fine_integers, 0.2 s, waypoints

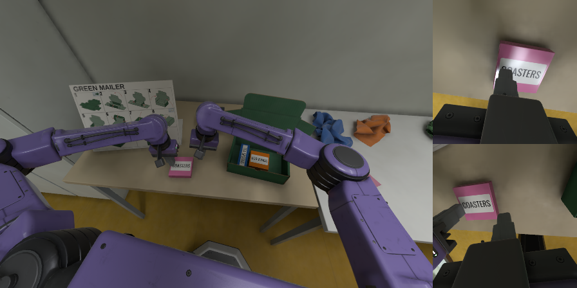R 448 158 107, -5 20 -98, 22 -95 -20, 0. L 422 281 52, 2 -7 -100, 21 -97 7, 0. Base. Head 13 52. Camera 124 18 618, 60 14 -78, 23 -97 0
44758,15805,10668,-29214,-3323,379,0,42159,28129,5237,30553,3319,147,0,0,0,0,2325,9005

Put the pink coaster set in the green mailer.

44370,17933,5956,-29479,-3356,268,0,41457,31160,5205,29846,3375,276,0,5,0,-4,2319,9004
